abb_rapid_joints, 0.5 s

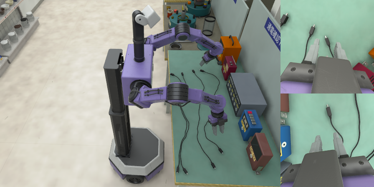R joints 140 29 22 107 90 61 -76, 534 -293 93, 20 -26 -95, -93 -35 -10, 32. L joints 129 -14 -20 84 23 -72 137, 524 358 93, -24 35 -91, 82 57 0, 41. Torso joints 741. Base. Camera 165 -1091 1204, -7 70 -71, 100 8 -2
T_ROB_R: MoveAbsJ [140.0,29.3,21.5,106.7,90.1,61.1,-75.8], vmax, fine, tool0;
T_ROB_R: g_MoveTo 32.5;
T_ROB_L: MoveAbsJ [129.0,-13.5,-20.4,83.6,22.6,-72.0,137.3], vmax, fine, tool0;
T_ROB_L: g_MoveTo 40.9;
Set_torso [741.4];
Set_base [0.0,0.0,0.0];

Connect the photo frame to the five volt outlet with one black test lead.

T_ROB_R: MoveAbsJ [136.1,25.5,16.2,104.1,83.6,59.8,-78.5], vmax, fine, tool0;
T_ROB_L: MoveAbsJ [121.7,-13.7,-20.3,75.6,23.1,-75.3,142.7], vmax, fine, tool0;
